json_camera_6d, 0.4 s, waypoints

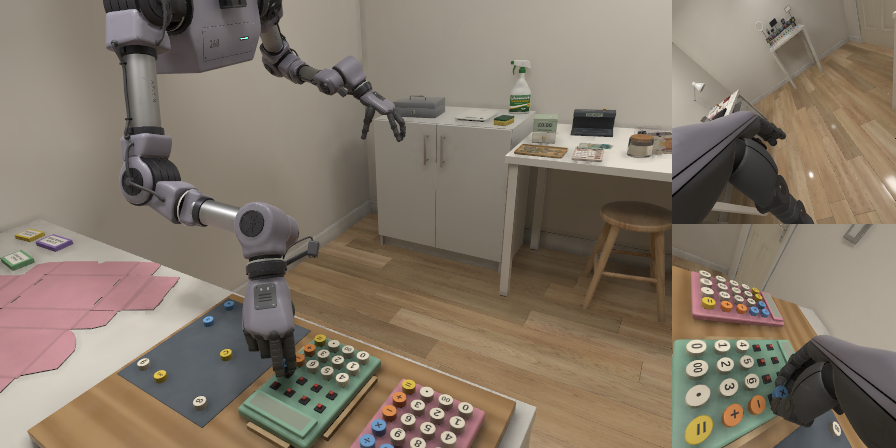R -80 221 775, 7 90 43, 11 42 -90, 14, tips 15 32 124, 22 61 125, 5 62 125, -12 42 56, -28 40 51. L 141 -271 1476, 8 90 42, -91 -10 39, 96, tips 15 12 123, 26 -105 124, 5 -106 125, -16 -106 122, -40 -102 103. Base. Camera 588, -8 -90 -42
{"right": {"position": [-0.080, 0.221, 0.775], "rotation": [0.991, -0.115, 0.072, 0.114, 0.416, -0.902], "gripper": 0.014, "thumb": [0.015, 0.032, 0.124], "index": [0.022, 0.061, 0.125], "middle": [0.005, 0.062, 0.125], "ring": [-0.012, 0.042, 0.056], "little": [-0.028, 0.040, 0.051]}, "left": {"position": [0.141, -0.271, 1.476], "rotation": [-0.396, 0.415, -0.819, -0.915, -0.103, 0.390], "gripper": 0.096, "thumb": [0.015, 0.012, 0.123], "index": [0.026, -0.105, 0.124], "middle": [0.005, -0.106, 0.125], "ring": [-0.016, -0.106, 0.122], "little": [-0.040, -0.102, 0.103]}, "base": [0.000, 0.000, 0.000]}

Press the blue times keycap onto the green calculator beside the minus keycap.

{"right": {"position": [-0.080, 0.224, 0.776], "rotation": [0.991, -0.116, 0.069, 0.112, 0.415, -0.903], "gripper": 0.000, "thumb": [0.016, 0.039, 0.122], "index": [0.022, 0.057, 0.124], "middle": [0.005, 0.058, 0.124], "ring": [-0.012, 0.042, 0.057], "little": [-0.027, 0.039, 0.052]}, "left": {"position": [0.141, -0.271, 1.476], "rotation": [-0.396, 0.414, -0.820, -0.915, -0.102, 0.390], "gripper": 0.096, "thumb": [0.015, 0.012, 0.123], "index": [0.026, -0.105, 0.124], "middle": [0.005, -0.106, 0.125], "ring": [-0.016, -0.106, 0.122], "little": [-0.040, -0.102, 0.103]}, "base": [0.000, 0.000, 0.000]}
